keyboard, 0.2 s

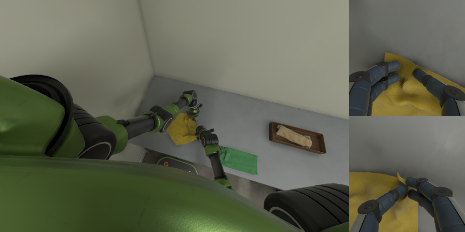R 178 912 252, 3 100 8, 30 7 -95, 0, tips 0 -7 146, 12 7 148, -12 7 147. L 140 947 416, 0 100 0, 55 0 -83, 21, tips 0 19 146, 12 -19 146, -12 -19 147. Base. Head 18 66. Camera 1764, 0 91 41, 100 0 0

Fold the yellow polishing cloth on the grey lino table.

L> f1 s1 x10 thumb 0 -3 1 index 0 3 0 middle 0 2 -1
